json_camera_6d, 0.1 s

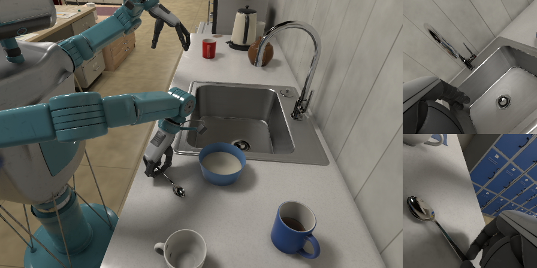R -123 117 753, -2 79 61, -68 44 -59, 0, tips 18 36 107, 19 54 107, 5 38 68. L -113 -315 905, -3 79 61, -100 -7 5, 96, tips 15 12 123, 21 -106 124, 4 -106 125. Camera 560, 3 -79 -61
{"right": {"position": [-0.123, 0.117, 0.753], "rotation": [0.729, 0.429, -0.533, -0.684, 0.436, -0.585], "gripper": 0.000, "thumb": [0.018, 0.036, 0.107], "index": [0.019, 0.054, 0.107], "middle": [0.005, 0.038, 0.068]}, "left": {"position": [-0.113, -0.315, 0.905], "rotation": [-0.079, 0.611, -0.787, -0.996, -0.069, 0.047], "gripper": 0.096, "thumb": [0.015, 0.012, 0.123], "index": [0.021, -0.106, 0.124], "middle": [0.004, -0.106, 0.125]}}

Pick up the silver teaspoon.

{"right": {"position": [-0.112, 0.114, 0.758], "rotation": [0.627, 0.485, -0.609, -0.779, 0.371, -0.506], "gripper": 0.000, "thumb": [0.018, 0.038, 0.105], "index": [0.020, 0.052, 0.106], "middle": [0.005, 0.038, 0.068]}, "left": {"position": [-0.112, -0.314, 0.905], "rotation": [-0.080, 0.611, -0.788, -0.996, -0.070, 0.047], "gripper": 0.096, "thumb": [0.015, 0.012, 0.123], "index": [0.021, -0.106, 0.124], "middle": [0.004, -0.106, 0.125]}}
